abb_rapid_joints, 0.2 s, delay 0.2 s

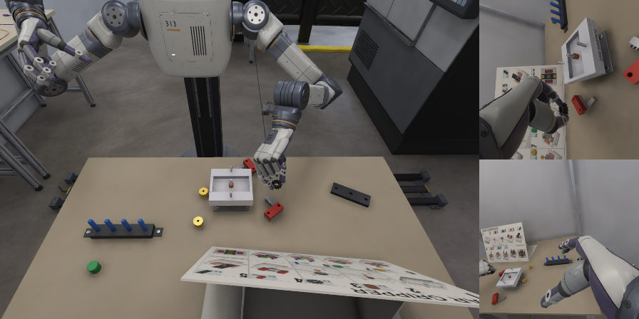R joints 28 55 19 139 -100 87 -101, 426 -239 318, 26 74 -62, 96 -27 8, 96, tips 15 -12 123, 24 105 124, 6 106 125, -10 40 67, -22 39 60. L joints 39 48 -29 113 48 -71 -29, 601 261 99, 47 31 -83, -55 84 0, 11, tips 16 -29 124, 15 -65 125, 7 -45 63, -10 -42 56, -22 -42 51. Torso joints 626. Camera 980 152 607, -67 2 -74, 2 100 1
T_ROB_R: MoveAbsJ [28.2,55.1,19.5,138.6,-100.1,87.4,-101.3], vmax, fine, tool0;
T_ROB_R: g_MoveTo 96.0;
T_ROB_R: Set_thumb [15.0,-12.3,123.0];
T_ROB_R: Set_index [23.7,105.4,124.3];
T_ROB_R: Set_middle [6.1,106.3,125.3];
T_ROB_R: Set_ring [-10.2,40.4,66.6];
T_ROB_R: Set_little [-21.6,39.1,59.8];
T_ROB_L: MoveAbsJ [38.5,47.7,-28.7,112.5,48.2,-70.7,-29.1], vmax, fine, tool0;
T_ROB_L: g_MoveTo 11.0;
T_ROB_L: Set_thumb [15.6,-28.9,124.1];
T_ROB_L: Set_index [15.0,-65.0,125.2];
T_ROB_L: Set_middle [6.9,-44.9,63.1];
T_ROB_L: Set_ring [-10.2,-41.6,56.3];
T_ROB_L: Set_little [-21.6,-41.6,51.3];
Set_torso [625.9];

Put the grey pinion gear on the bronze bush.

T_ROB_R: MoveAbsJ [28.1,55.0,19.6,138.6,-100.1,87.4,-101.4], vmax, fine, tool0;
T_ROB_R: Set_thumb [14.9,-12.0,123.1];
T_ROB_R: Set_index [23.1,105.6,124.3];
T_ROB_R: Set_middle [5.9,106.3,125.3];
T_ROB_R: Set_ring [-10.2,40.4,66.4];
T_ROB_R: Set_little [-20.8,38.7,59.4];
T_ROB_L: MoveAbsJ [43.9,40.0,-33.4,115.6,51.0,-75.5,-32.7], vmax, fine, tool0;
T_ROB_L: g_MoveTo 0.0;
T_ROB_L: Set_thumb [16.0,-37.6,121.9];
T_ROB_L: Set_index [16.0,-56.6,122.9];
T_ROB_L: Set_middle [6.9,-45.0,63.0];
T_ROB_L: Set_ring [-10.5,-42.5,55.9];
T_ROB_L: Set_little [-21.2,-41.7,51.3];
